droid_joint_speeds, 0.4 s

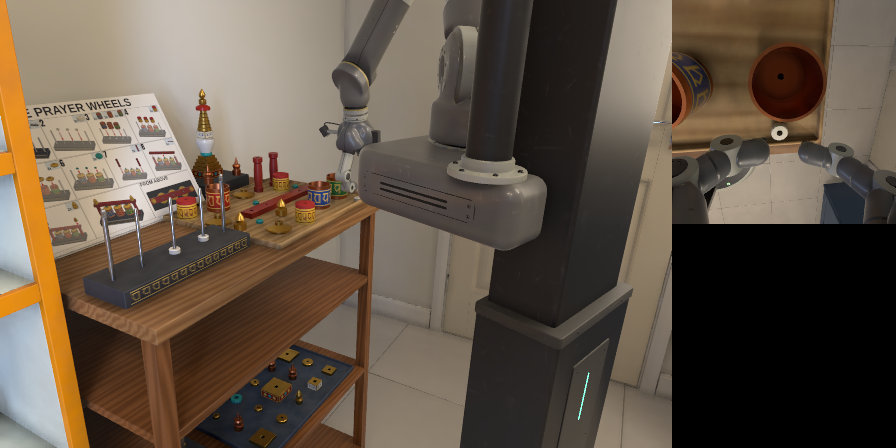R joints 42 41 26 113 -53 38 79, 535 -206 44, 3 -12 -99, 28 -95 12, 26, tips 0 -25 158, 30 125 157, 0 23 160, -30 125 157. Torso joints 832. Base. Camera -381 669 396, 71 -62 -34, -65 -76 2

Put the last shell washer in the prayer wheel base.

[-0.08, 0.11, -0.10, -0.02, -0.05, -0.12, 0.12, 0.83, 0.000, 0.000, 0.000, 0.000, 0.000, 0.000, 0.000, 0.000, 0.000, 0.000, 0.000, 0.000, 0.000, 0.000, 0.000, 0.000]
